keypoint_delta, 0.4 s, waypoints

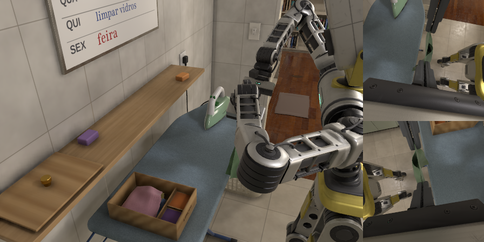R 245 527 972, -26 89 -37, -92 -10 38, 2. L 206 527 880, 15 81 57, 92 10 -38, 2. Base. Camera 1653, -1 50 87, 100 2 0

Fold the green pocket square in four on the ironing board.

R501520493508506509500505513 L499531489511486515503485519
